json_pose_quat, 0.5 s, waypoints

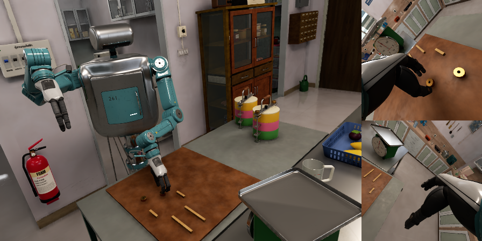R 638 -141 464, 0 0 -100, 94 34 0, 96, tips 15 -12 123, 23 105 125, 7 105 126. L 547 132 56, 0 0 -100, -91 -42 0, 42, tips 15 -18 124, 24 -75 125, 7 -76 125. Base. Camera 1409 136 714, -92 13 -38, 18 98 -11
{"right": {"position": [0.638, -0.141, 0.464], "rotation": [0.001, -0.575, -0.818, 0.000], "gripper": 0.096, "thumb": [0.015, -0.012, 0.123], "index": [0.023, 0.105, 0.125], "middle": [0.007, 0.105, 0.126]}, "left": {"position": [0.547, 0.132, 0.056], "rotation": [0.002, -0.844, 0.537, 0.001], "gripper": 0.042, "thumb": [0.015, -0.018, 0.124], "index": [0.024, -0.075, 0.125], "middle": [0.007, -0.076, 0.125]}, "base": [0.000, 0.000, 0.000]}

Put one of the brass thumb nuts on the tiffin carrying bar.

{"right": {"position": [0.631, -0.126, 0.396], "rotation": [0.001, -0.571, -0.821, 0.000], "gripper": 0.068, "thumb": [0.015, 0.003, 0.125], "index": [0.023, 0.086, 0.125], "middle": [0.006, 0.083, 0.125]}, "left": {"position": [0.547, 0.132, 0.029], "gripper": 0.024, "thumb": [0.015, -0.028, 0.125], "index": [0.024, -0.066, 0.125], "middle": [0.007, -0.066, 0.125]}}
